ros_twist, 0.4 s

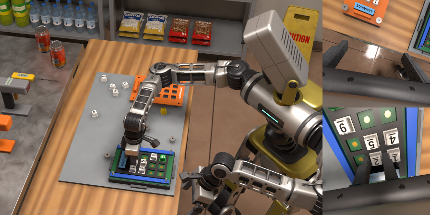R 488 -285 57, -1 0 -100, 72 70 0, 25. L 540 64 234, 33 -27 -90, -64 -77 0, 110. Base. Camera 1146 654 1472, -45 -55 -70, -79 61 3

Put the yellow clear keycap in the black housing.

right_twist: {linear: {x: -0.038, y: -0.024, z: 0.083}, angular: {x: 0.00, y: 0.00, z: -0.15}}
right_gripper: {position: 0.025}
left_twist: {linear: {x: 0.000, y: 0.000, z: 0.000}, angular: {x: 0.00, y: 0.00, z: 0.00}}
left_gripper: {position: 0.110}
cmd_vel: {linear: {x: 0.000, y: 0.000}, angular: {z: 0.000}}
